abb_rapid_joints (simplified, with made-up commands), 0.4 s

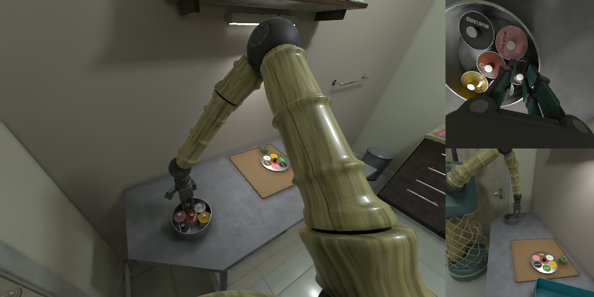R joints 127 11 29 116 -63 -33 -26, 629 -54 63, 1 0 -100, 99 10 1, 22. Torso joints 653. Base. Camera 132 -33 718, 76 -30 -58, -37 -93 0
MoveAbsJ [127.3,10.7,29.1,116.1,-63.0,-33.1,-26.4], v10, fine, tool0;
g_MoveTo 22.4;
Set_torso [653.0];
Set_base [0.0,0.0,0.0];

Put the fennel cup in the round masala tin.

MoveAbsJ [129.1,11.9,30.0,116.7,-61.5,-34.8,-27.8], v20, fine, tool0;
